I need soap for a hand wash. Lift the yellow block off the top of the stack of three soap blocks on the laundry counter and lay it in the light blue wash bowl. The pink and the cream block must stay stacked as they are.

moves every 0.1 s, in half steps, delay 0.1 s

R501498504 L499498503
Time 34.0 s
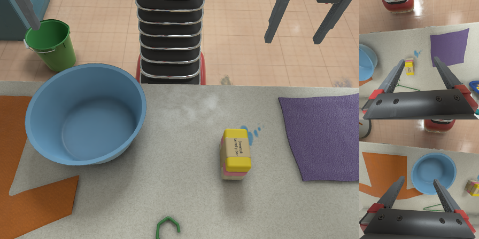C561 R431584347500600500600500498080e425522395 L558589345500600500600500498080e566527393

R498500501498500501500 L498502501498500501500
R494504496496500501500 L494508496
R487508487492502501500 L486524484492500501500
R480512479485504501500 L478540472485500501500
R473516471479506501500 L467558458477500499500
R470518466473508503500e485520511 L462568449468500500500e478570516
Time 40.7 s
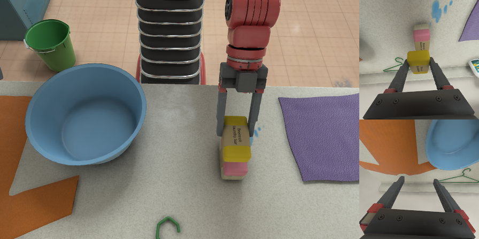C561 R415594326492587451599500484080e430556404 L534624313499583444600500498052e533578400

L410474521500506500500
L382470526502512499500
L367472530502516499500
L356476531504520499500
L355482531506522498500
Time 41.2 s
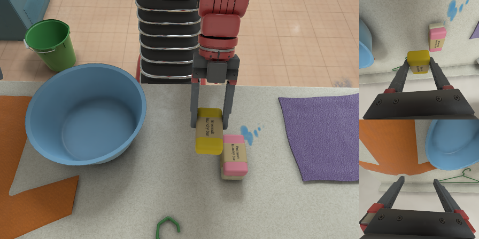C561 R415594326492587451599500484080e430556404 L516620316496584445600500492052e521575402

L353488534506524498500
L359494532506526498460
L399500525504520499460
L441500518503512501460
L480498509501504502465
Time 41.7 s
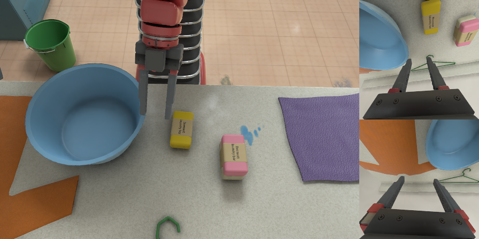C561 R415594326492587451599500484080e430556404 L490618321490586449597499478027e512571403

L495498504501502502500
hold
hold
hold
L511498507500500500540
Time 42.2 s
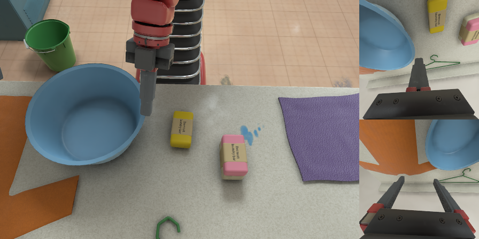C561 R415594326492587451599500484080e430556404 L489618322488586450597499476000e512571402

L524502515498498501540e490522516
L550512530496492501540e475546538
L571526544496488501540e465568554
L589550553496482501540e470580563
L592572556496480499540
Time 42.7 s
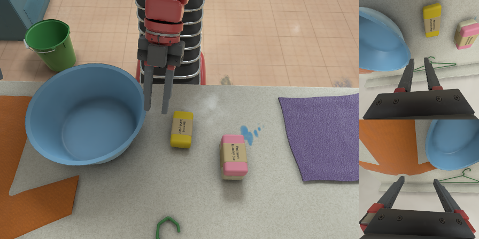C561 R415594326492587451599500484080e430556404 L497621326489585448598501481041e508579409

L581590547494480500539
L563596536494482500500
L542588524
L522568516
L511538507
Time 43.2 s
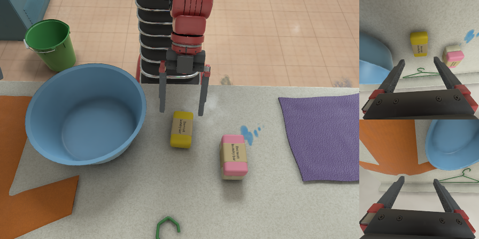C561 R415594326492587451599500484080e430556404 L508638333494583444600501491080e508593419

hold
hold
L501500502
hold
hold
L501512502
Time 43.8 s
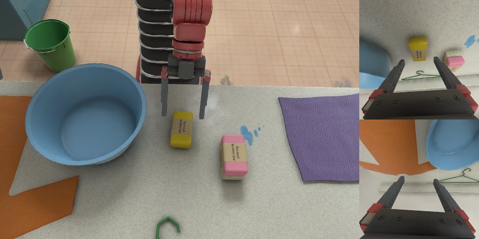C561 R415594326492587451599500484080e430556404 L509640333495583444600500491080e508594420

L503526501
L502550499499502498500
L502562499
L503562501
L503550503
